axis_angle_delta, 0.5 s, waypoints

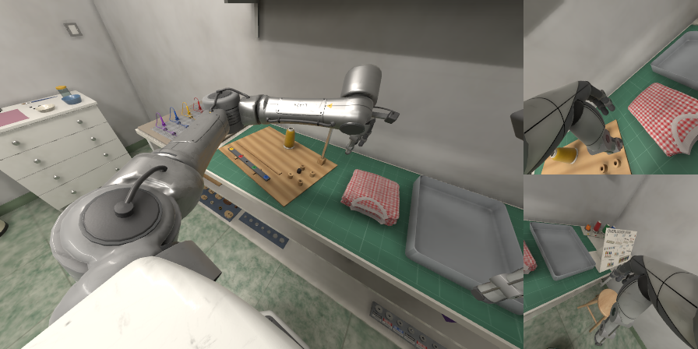R 348 -160 322, 0 0 -100, 54 -84 0, 104, tips 9 -10 133, 25 112 135, 7 113 135, -11 113 131. L 691 113 208, 0 -1 -100, -100 9 0, 55, tips 13 -15 134, 26 -86 135, 7 -87 135, -11 -43 71. Base. Camera 118 54 549, 56 45 -70, 62 -78 0

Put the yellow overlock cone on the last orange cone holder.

right position: 0.1 -0.1 -0.1; rotation: 0.95 0.32 -0.04 0.1; thumb: 0.0 0.0 0.0; index: 0.0 0.0 0.0; middle: 0.0 0.0 0.0; ring: 0.0 0.0 0.0
left position: 0.1 -0.1 -0.1; rotation: 0.95 0.31 0.07 0.2; gripper: 5.5; thumb: -0.1 0.0 0.0; index: 0.0 0.0 0.0; middle: 0.0 0.0 0.0; ring: 0.0 0.0 -0.1
base: -5.6 1.7 7.9
